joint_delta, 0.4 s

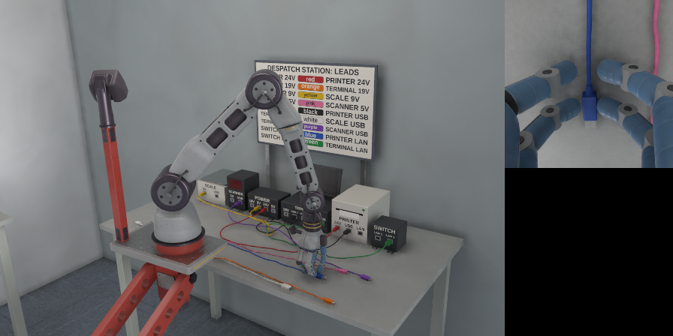R joints 61 39 125 -2 16 -52, 478 -382 821, -1 0 -100, 99 -13 -1, 16, tips 19 -17 145, 18 15 145, -18 15 145, -18 -15 144. Torso joints 441. Base. Camera -838 -1025 1661, 80 52 -31, 54 -84 -4

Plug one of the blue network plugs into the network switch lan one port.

R500511498495488505508t500497502i500505502m500506502r500495502 B500500500
